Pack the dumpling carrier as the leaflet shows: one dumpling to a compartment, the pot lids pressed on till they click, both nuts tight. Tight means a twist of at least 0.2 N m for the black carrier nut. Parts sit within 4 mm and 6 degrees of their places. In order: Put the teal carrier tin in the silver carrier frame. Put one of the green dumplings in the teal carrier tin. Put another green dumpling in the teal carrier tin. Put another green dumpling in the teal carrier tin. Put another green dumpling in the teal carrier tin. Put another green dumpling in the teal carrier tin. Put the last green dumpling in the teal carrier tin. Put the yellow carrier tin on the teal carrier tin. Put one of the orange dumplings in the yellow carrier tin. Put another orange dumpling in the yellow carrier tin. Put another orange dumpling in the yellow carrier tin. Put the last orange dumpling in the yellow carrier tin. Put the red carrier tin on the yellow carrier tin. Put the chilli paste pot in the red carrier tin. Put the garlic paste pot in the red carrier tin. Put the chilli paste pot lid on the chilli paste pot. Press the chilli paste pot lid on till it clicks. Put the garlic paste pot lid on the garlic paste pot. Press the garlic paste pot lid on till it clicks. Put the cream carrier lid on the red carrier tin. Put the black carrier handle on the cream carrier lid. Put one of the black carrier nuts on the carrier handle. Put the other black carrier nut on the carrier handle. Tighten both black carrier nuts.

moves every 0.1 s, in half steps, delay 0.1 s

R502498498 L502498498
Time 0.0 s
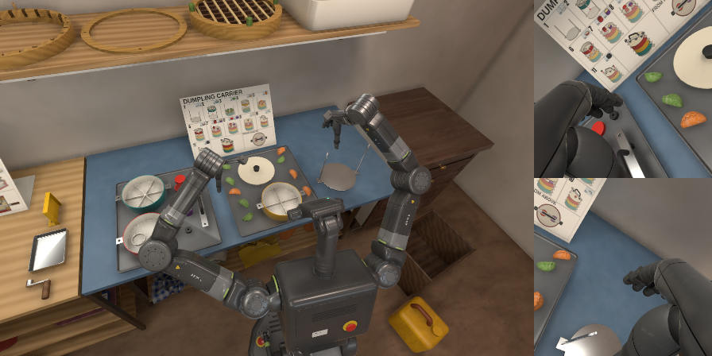C551 R570673440500600500479500598096t515488623i521606624m504606625r487607622l472604602e631673389 L464697405500600500522500402096t515512623i521394624m504394625r487393622l472396602e430695331

hold
Li501500500r500511501l500502501
Li502500500m501500500r500542494l502524507
Li502500500m502500500r502563467l506554496
Lr503550448l507561468
Ll505538455
Ll501511465
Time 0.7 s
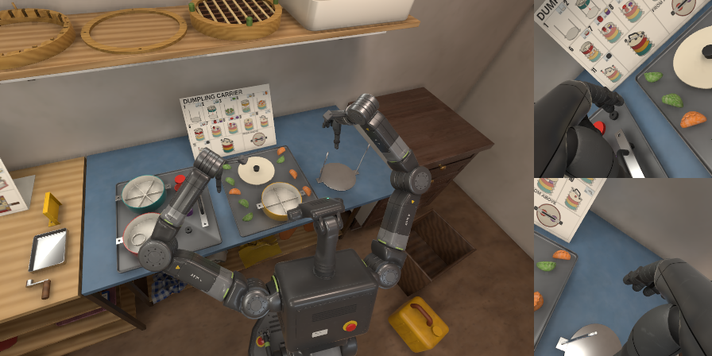C551 R570673440500600500479500598096t515488623i521606624m504606625r487607622l472604602e631673389 L464697405500600500522500402096t515512623i523394624m506394625r489457590l477451597e430695331

Ll500500486
Lr500499495l501500495
R502492496 L502492496l501499497
R503480492502500500500e498490500 L502480494502500500500r500500498l501500499e501498510
R505466490e498476496 L503464492r500500499l500499499e503488512
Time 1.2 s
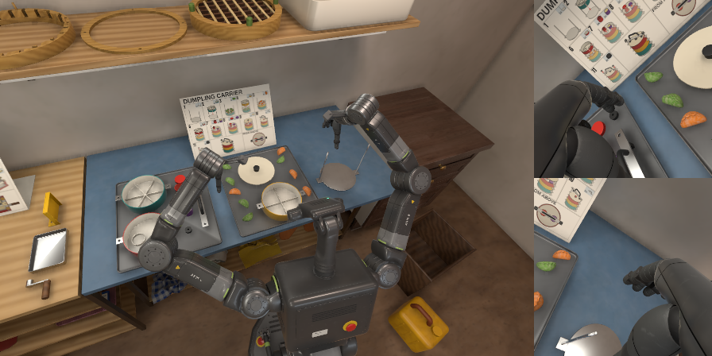C551 R570672440500600500479500598096t515488623i521606624m504606625r487607622l472604602e630673389 L464697405500600500522500402096t515512623i523394624m506394625r490460567l479462561e430695331

R505454490e499460490 L505454492e505474510
R505448492e497452488 L505448492e510462507
R502440494502500502500e491444485 L502440496502500502500e512456505
R502440498e489446485 L502438498e514456505
R502446500e489450485 L502446500e512458503
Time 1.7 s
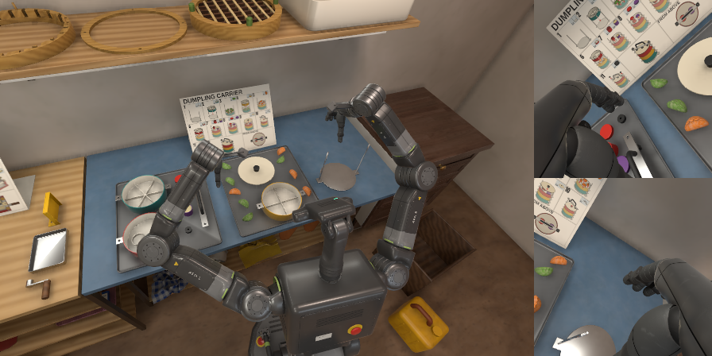C551 R570661438500600501479499598096t515488623i521606624m504606625r487607622l472604602e630663386 L464686403500600501522501402096t515512623i523394624m506394625r490460566l479461560e431688332

R502452500e489452487 L502452500e510460501
R502456498e493454487 L502456498e510460499
R502458498e495456488 L502458498e508462497
R502456498e493454487 L502454498500500500500e510460497
R502458498e493456489 L502456498e510460499
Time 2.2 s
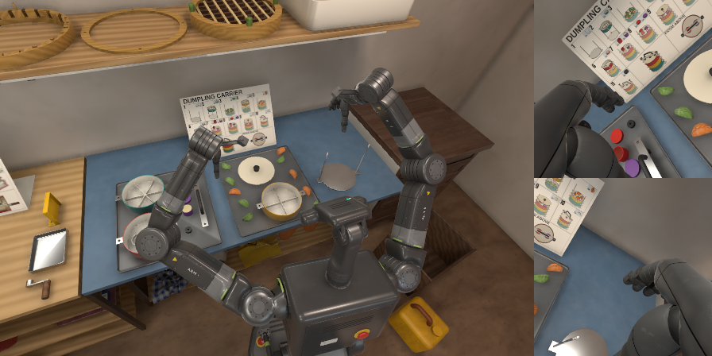C551 R570649439499600501479498598096t515488623i521606624m504606625r487607622l472604602e628651382 L464674404500600501522501402096t515512623i523394624m506394625r490460566l479461560e434677332

R502460500e493456489 L502458500e510462499
R502460500e493456489 L502460500e508462497
R502458500500500500500e491454487 L502458500e510462499
R502458498e491456489 L502458498e510462499
R502462500e491460491 L502460500500500500500e510464499
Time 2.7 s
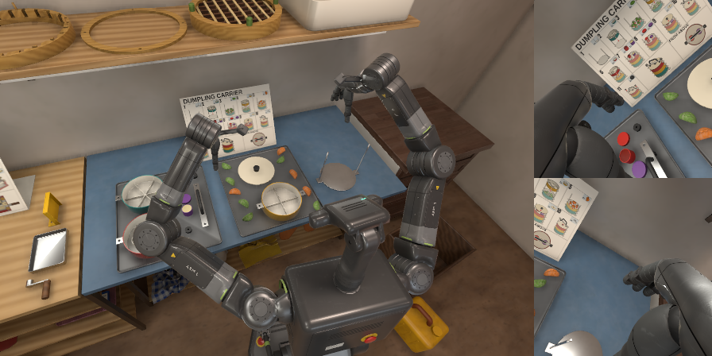C551 R570639439500600501479499598096t515488623i521606624m504606625r487607622l472604602e627640379 L464664404500600501522501402096t515512623i523394624m506394625r490460566l479461560e436668331

R502462500500500500500e491460491 L502462500e510466501
R502462502e491458491 L502460500e510466501
R502460500e491456491 L500458500e510464501
R502460500e489458491 L502458500e512464503
R502462500500500500500e489460491 L502462500500500500500e512470505
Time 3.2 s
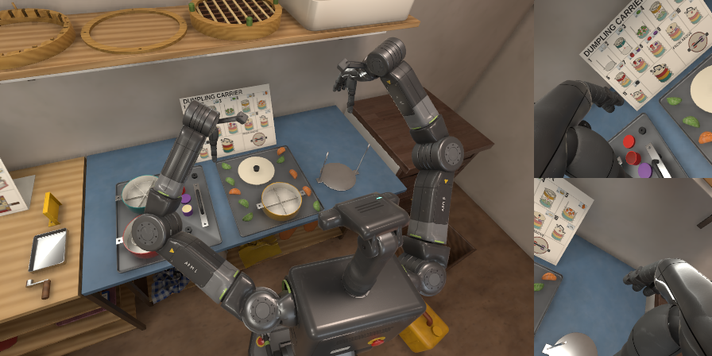C551 R570630439500600501479499598096t515488623i521606624m504606625r487607622l472604602e625629377 L464654404500600501522501402096t515512623i523394624m506394625r490460566l479461560e438659331

R502466502e488462493 L502466500498500500500e512474507
R502470502e494466496 L502470502e511478509
R502478502500500500500e500470500 L502478502e510482507
Le506496506
R502498500
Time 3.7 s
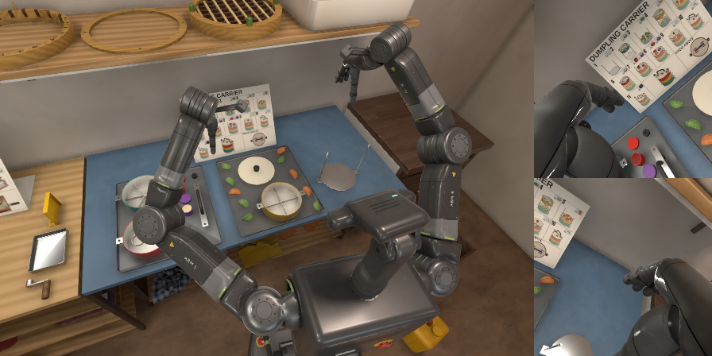C551 R570622440500600500478500598096t515488623i521606624m504606625r487607622l472604602e623620375 L464647405500600500521500402096t515512623i523394624m506394625r490460566l479461560e441653332

L502500500
R502494498500500500500 L502494500500500500500
hold
hold
R531510482
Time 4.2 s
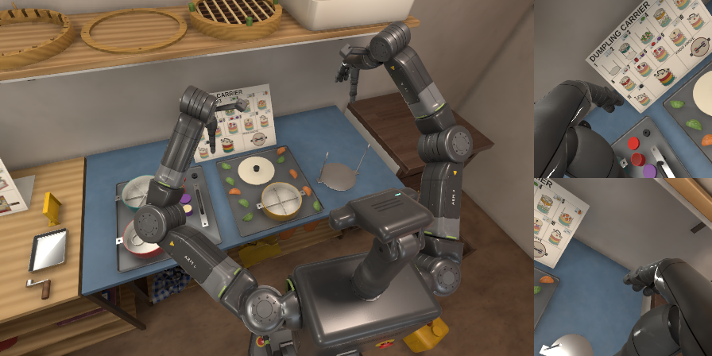C551 R570622441500600500479500598096t515488623i521606624m504606625r487607622l472604602e623620375 L464647405500600500522500402096t515512623i523394624m506394625r490460566l479461560e441653333

R560526470
R595542459
R612548452
R618552446
R618554444
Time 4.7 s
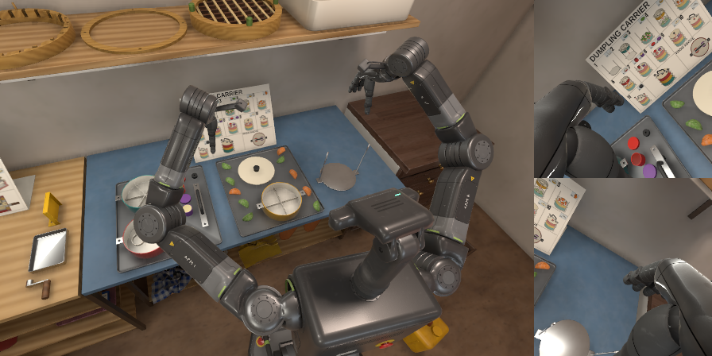C551 R585630434500600501479499598096t515488623i521606624m504606625r487607622l472604602e644627374 L464647405500600500521500402096t515512623i523394624m506394625r490460566l479461560e441653333

R614552444
R616554444
R616554446
R616554446
R616552446
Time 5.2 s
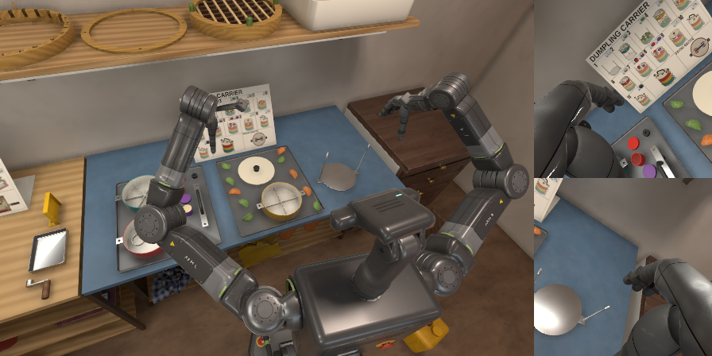C551 R613644421500600501479499598096t515488623i521606624m504606625r487607622l472604602e672642362 L464647405500600500521500402096t515512623i523394624m506394625r490460566l479461560e441653333

R616552444e577562413
R614552444
R610552446
R594544455
R573534465
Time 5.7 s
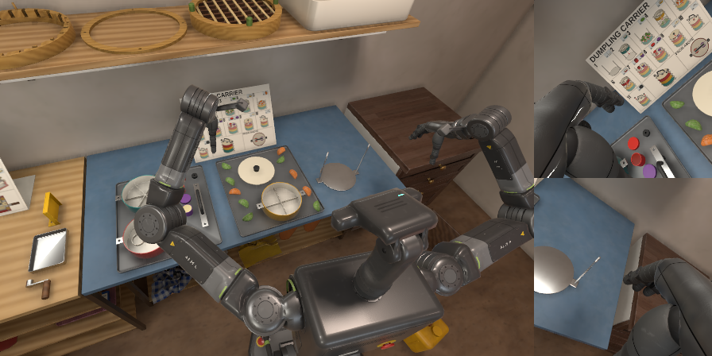C551 R642657408500600501479499598096t515488623i521606624m504606625r487607622l472604602e690658341 L464647405500600500521500402096t515512623i523394624m506394625r490460566l479461560e441653333

R540516481
hold
hold
R496498500
hold
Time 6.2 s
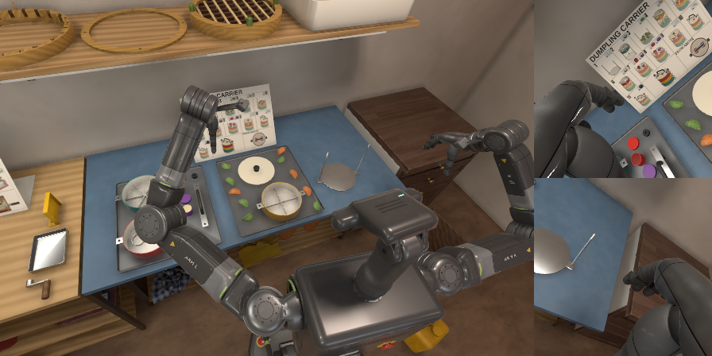C551 R652662404500600500479500598096t515488623i521606624m504606625r487607622l472604602e694663332 L464647405500600500522500402096t515512623i523394624m506394625r490460566l479461560e441653333

R498498498500500502500
R494498498500500504500
R488498499499502508500
R480498499501502514500
R472498498500504522500
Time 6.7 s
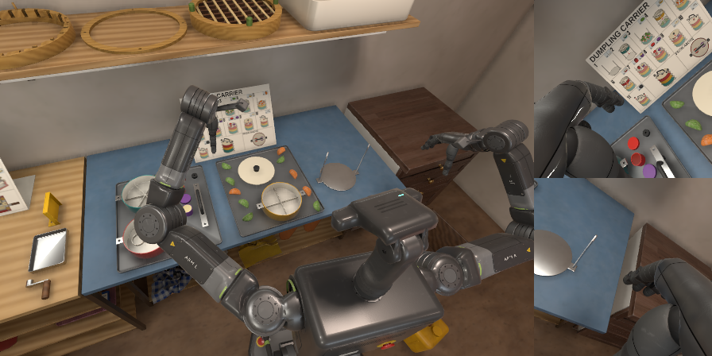C551 R651662404497600500479500598096t515488623i521606624m504606625r487607622l472604602e694663332 L464647405500600500521500402096t515512623i523394624m506394625r490460566l479461560e441653333

R462498497500504530500
R456496495497506536500
R448492494497508544500
R442486492494510552500
R439480489490512559500
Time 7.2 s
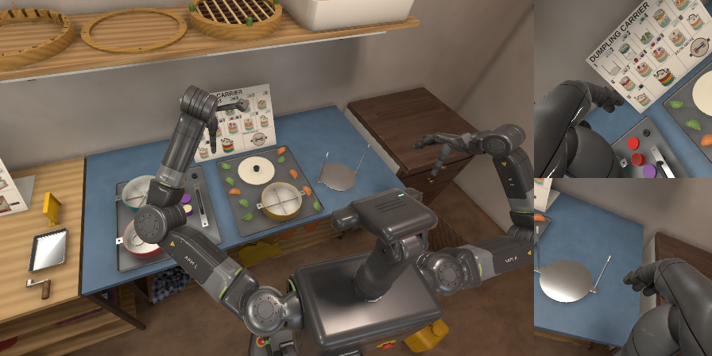C551 R641662403471596499484496599096t515488623i521606624m504606625r487607622l472604602e694665330 L464647405500600500521500402096t515512623i523394624m506394625r490460566l479461560e441653333

R437472485485512567500
R437462485480514575500
R439452484476516582500
R447440484469518588500
R457432485461518593500e504518468
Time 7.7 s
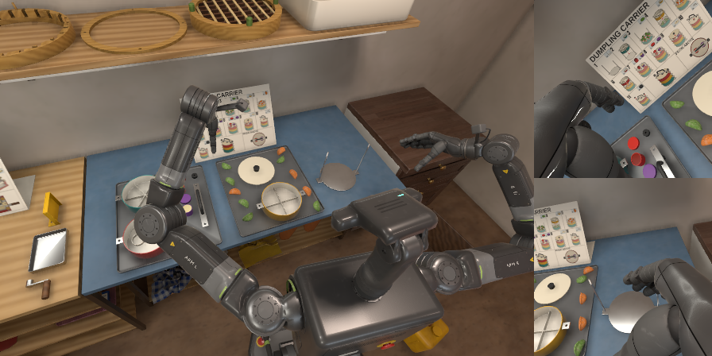C551 R623653400423564494496504600096t515488623i521606624m504606625r487607622l472604602e696668324 L464647405500600500522500402096t515512623i523394624m506394625r490460566l479461560e441653333

R473420488453518601500e504520466
R490416493446518606500e503518464
R512412503440518612500e501516462
R535420511433516617500
R559428520429514623500
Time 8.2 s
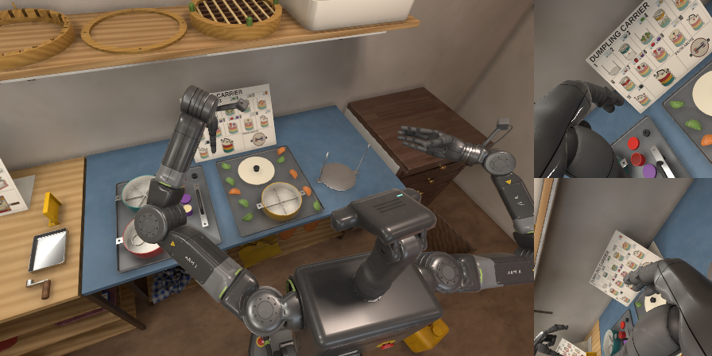C551 R617631399402482500492541591096t515488623i521606624m504606625r487607622l472604602e697672316 L464647405500600500521500402096t515512623i523394624m506394625r490460566l479461560e441653333

R580446528425512627500
R600468537422512631500
R617494543422510637500
R627524541424510641500
R633550540425512645500
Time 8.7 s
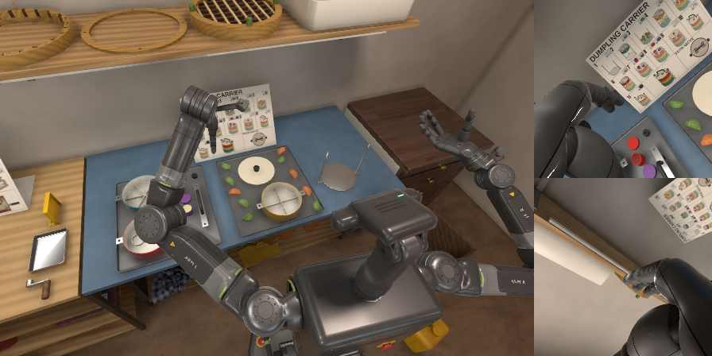C551 R641618408468417545441555559096t515488623i521606624m504606625r487607622l472604602e697674305 L464647405500600500521500402096t515512623i523394624m506394625r490460566l479461560e441653333

R622566533434514640500
R600570527443514626500
R568564523454510609500e500510504
R541554521459508593500e500508524
R516548521460504581500e501510538
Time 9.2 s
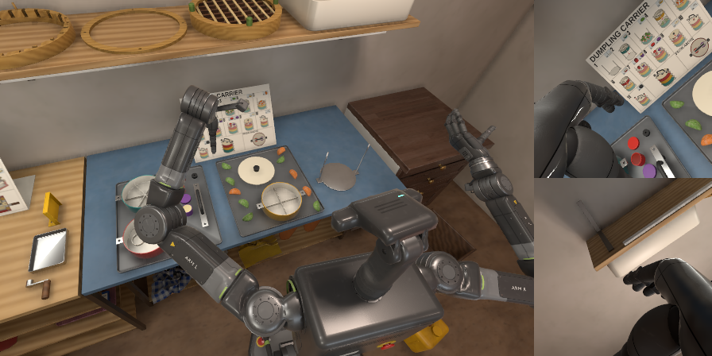C551 R671635417549467581414496551096t515488623i521606624m504606625r487607622l472604602e696677299 L464647405500600500522500402096t515512623i523394624m506394625r490460566l479461560e441653333

R497548518457500571500e503508538
R485554515453496563500e501504544
R477562512448496552500e503494540
R477572512443494542500e501484544
R479580511436492531500e503480542
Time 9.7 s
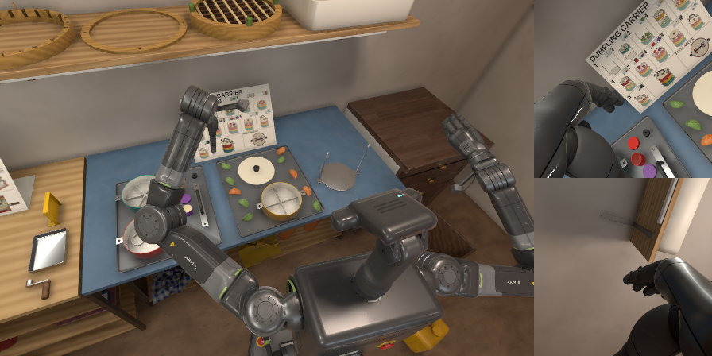C551 R672651422551531580426469559096t515488623i521606624m504606625r487607622l472604602e697679309 L464647405500600500522500402096t515512623i523394624m506394625r490460566l479461560e441653333

R482582505432488523500e498476550
R480582499431484515500
R477570490435478511500
R471562480439474512500
R468546474443472512500
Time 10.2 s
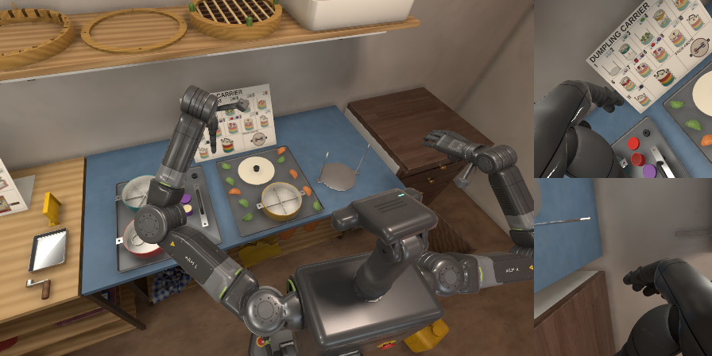C551 R667672422534577554423490563096t515488623i521606624m504606625r487607622l472604602e696672320 L464647405500600500521500402096t515512623i523394624m506394625r490460566l479461560e441653333

R468532470449470510500
R468520468455468511500
R468514466461468513500
R470504468465470513500
R472498470469470512500
